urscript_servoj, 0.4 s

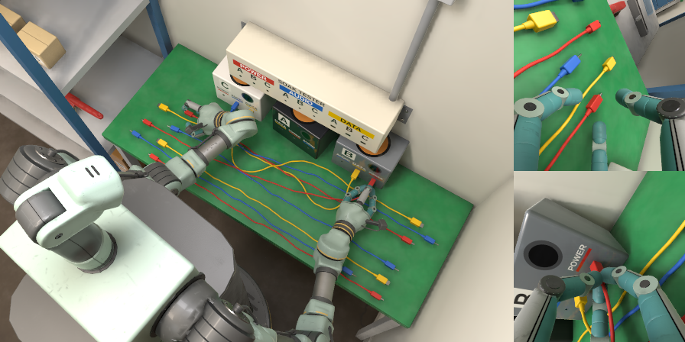R joints 11 23 -34 75 -55 -19 -83, 600 -227 50, 95 11 -28, -28 -3 -96, 1, tips 0 -4 143, 8 5 147, -10 7 147. L joints 24 -7 -4 62 -17 -121 -38, 469 327 46, -8 82 -57, -6 57 82, 44, tips 0 30 146, 26 -15 146, -26 -15 146. Torso joints 485. Base. Camera 60 -323 1372, 27 26 -93, 63 -77 -3
servoj([0.1996, 0.4100, -0.5906, 1.3161, -0.9571, -0.3381, -1.4557]) # right
rq_move(252) # right
set_thumb([0.000, -0.004, 0.143]) # right
set_index([0.008, 0.005, 0.147]) # right
set_middle([-0.010, 0.007, 0.147]) # right
servoj([0.4157, -0.1218, -0.0676, 1.0779, -0.3046, -2.1040, -0.6636]) # left
rq_move(177) # left
set_thumb([0.000, 0.030, 0.146]) # left
set_index([0.026, -0.015, 0.146]) # left
set_middle([-0.026, -0.015, 0.146]) # left
set_torso([0.485])
set_base([0.000, 0.000, 0.0000])

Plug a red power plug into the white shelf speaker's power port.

servoj([0.2215, 0.3979, -0.5855, 1.2931, -0.9691, -0.3313, -1.4515]) # right
rq_move(211) # right
set_thumb([0.000, 0.013, 0.131]) # right
set_index([-0.022, -0.013, 0.121]) # right
set_middle([0.020, -0.012, 0.121]) # right
servoj([0.4428, -0.1143, -0.0584, 1.0161, -0.3049, -2.0856, -0.6395]) # left
rq_move(188) # left
set_thumb([0.000, 0.025, 0.146]) # left
set_index([0.022, -0.013, 0.146]) # left
set_middle([-0.023, -0.013, 0.146]) # left
set_base([0.000, 0.000, 0.0001])
